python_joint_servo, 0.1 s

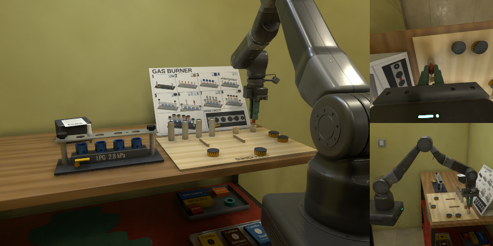R joints -5 53 61 0 66 81, 688 -8 74, 0 0 -100, -97 -24 0, 12. Torso joints 435. Base. Camera -409 337 325, 97 -6 -24, -6 -100 -1
arm.servo_j([-0.090, 0.931, 1.063, 0.001, 1.145, 1.414])
arm.gripper.move(0.012)
torso.move(0.435)
base.move(0.000, 0.000, 0.000)

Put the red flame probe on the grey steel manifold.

arm.servo_j([-0.091, 0.901, 1.045, 0.001, 1.194, 1.415])
arm.gripper.move(0.000)
